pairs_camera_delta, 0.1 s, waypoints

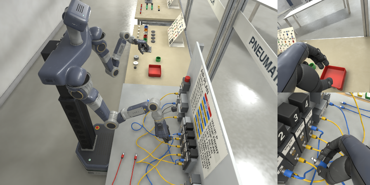R 183 263 1067, 43 49 76, -4 85 -53, 9, tips 15 36 123, 23 60 124, 5 60 124, -10 43 56, -22 42 51. L 50 -355 1524, 29 72 63, -81 54 -24, 27, tips 15 -26 124, 23 -68 125, 6 -68 126, -10 -41 66, -22 -39 60. Base. Camera 1981, 2 -68 -74

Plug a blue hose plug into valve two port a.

R: position x=+18 y=+27 z=+24 rotation rx=-0.2 ry=-0.3 rz=+0.5 grip=-9 thumb thumb_x=+2 thumb_y=+19 thumb_z=-8 index index_x=-2 index_y=-10 index_z=-3 middle middle_x=+0 middle_y=-10 middle_z=-4 ring ring_x=+0 ring_y=+0 ring_z=+0 little little_x=+1 little_y=-1 little_z=+1 | L: position x=+0 y=+0 z=+0 rotation rx=+0.1 ry=-0.1 rz=+0.0 | base forward=+1 left=+0 turn_left=+0.0
